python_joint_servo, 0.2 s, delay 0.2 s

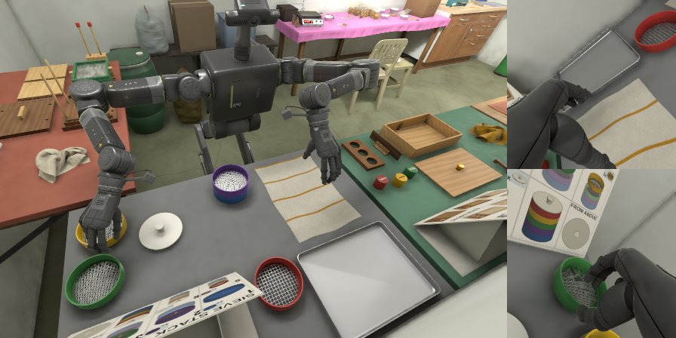R joints 27 94 -25 105 42 -51 69, 503 -577 93, 26 -16 -95, 79 -53 30, 34, tips 15 23 124, 24 72 125, 7 71 126, -10 41 66, -21 39 59. L joints 117 27 -93 102 71 -83 77, 540 52 178, 0 0 -100, -100 0 0, 96, tips 15 12 123, 21 -106 124, 4 -106 125, -13 -107 122, -28 -104 102. Torso joints 193. Base. Camera 952 -387 736, -62 32 -72, 41 91 5
right.servo_j([0.470, 1.647, -0.437, 1.838, 0.733, -0.895, 1.210])
right.gripper.move(0.034)
right.move_thumb(0.015, 0.023, 0.124)
right.move_index(0.024, 0.072, 0.125)
right.move_middle(0.007, 0.071, 0.126)
right.move_ring(-0.010, 0.041, 0.066)
right.move_little(-0.021, 0.039, 0.059)
left.servo_j([2.034, 0.476, -1.615, 1.788, 1.240, -1.447, 1.340])
left.gripper.move(0.096)
left.move_thumb(0.015, 0.012, 0.123)
left.move_index(0.021, -0.106, 0.124)
left.move_middle(0.004, -0.106, 0.125)
left.move_ring(-0.013, -0.107, 0.122)
left.move_little(-0.028, -0.104, 0.102)
torso.move(0.193)
base.move(0.000, 0.000, 0.000)

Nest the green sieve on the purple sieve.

right.servo_j([0.478, 1.532, -0.402, 1.771, 0.649, -0.991, 1.198])
right.move_index(0.024, 0.072, 0.126)
right.move_middle(0.007, 0.071, 0.125)
left.servo_j([2.035, 0.478, -1.615, 1.790, 1.241, -1.447, 1.340])
